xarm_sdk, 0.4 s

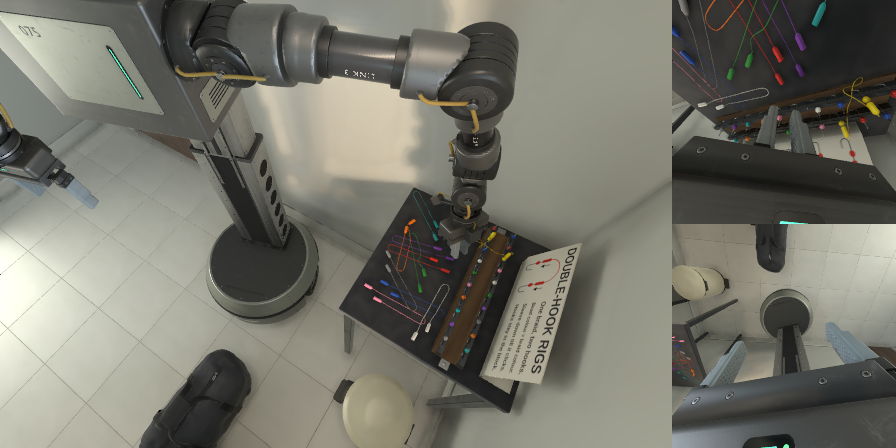R 313 -47 1188, 0 0 -100, 0 -100 0, 110. L 94 761 890, 24 19 -95, -63 78 0, 18. Base. Camera 524 557 1689, -47 -15 -87, -25 97 -3
right.set_servo_cartesian([313.2, -47.1, 1188.0, 180.0, 0.0, -0.1])
right.set_gripper_position(850)
left.set_servo_cartesian([93.6, 761.1, 890.4, 179.9, 17.9, -141.0])
left.set_gripper_position(140)
base.move(0.0, 0.0, 0.0)

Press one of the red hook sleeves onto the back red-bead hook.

left.set_servo_cartesian([101.7, 753.0, 879.2, 180.1, 27.5, -124.4])
